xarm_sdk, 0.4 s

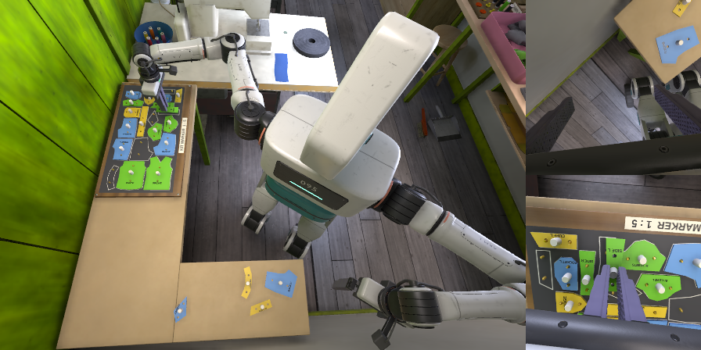R 16 -677 70, 0 0 -100, 88 47 0, 12. L 300 279 200, 0 0 -100, 0 -100 0, 128. Base. Camera 440 -27 958, -39 -14 -91, -51 86 9
right.set_servo_cartesian([16.3, -676.6, 69.8, 179.8, -0.2, 117.9])
right.set_gripper_position(81)
left.set_servo_cartesian([300.4, 279.5, 200.2, 180.0, 0.0, 0.0])
left.set_gripper_position(850)
base.move(0.0, 0.0, 0.0)

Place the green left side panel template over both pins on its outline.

right.set_servo_cartesian([6.5, -686.0, 57.4, 180.2, 0.0, 117.8])
right.set_gripper_position(60)
left.set_servo_cartesian([300.5, 279.5, 199.9, 180.0, 0.0, 0.0])
